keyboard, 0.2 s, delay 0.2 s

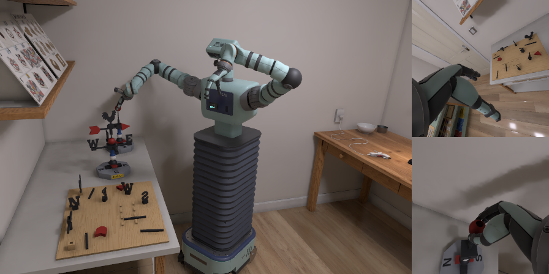R -529 531 1930, -49 87 -5, -17 -4 99, 29, tips 13 17 104, 18 59 105, 4 60 105. L 44 305 1374, 0 100 0, 62 0 79, 81, tips 13 10 103, 18 -89 104, 3 -90 105. Base. Camera 807, 1 34 94, 100 -4 0

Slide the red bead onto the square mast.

R> f22 x15
